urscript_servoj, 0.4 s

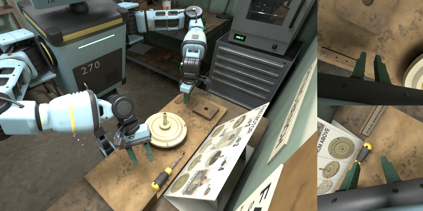R joints 111 34 -106 104 -117 73 119, 552 -160 142, 46 -8 -89, -61 -76 -24, 46. L joints 111 49 -113 109 -92 71 75, 444 247 82, 0 0 -100, 27 -96 0, 18. Torso joints 484. Base. Camera 807 -335 694, -50 51 -69, 73 69 -2
servoj([1.9418, 0.5861, -1.8508, 1.8134, -2.0380, 1.2780, 2.0724]) # right
rq_move(149) # right
servoj([1.9433, 0.8486, -1.9709, 1.8985, -1.6079, 1.2429, 1.3107]) # left
rq_move(212) # left
set_torso([0.484])
set_base([0.000, 0.000, 0.0000])

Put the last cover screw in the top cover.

servoj([1.8237, 0.3726, -1.7514, 1.3914, -1.7869, 1.3554, 2.2161]) # right
servoj([1.9471, 1.1232, -2.0119, 2.0590, -1.6890, 1.2419, 1.0291]) # left
set_base([0.000, 0.000, -0.0002])
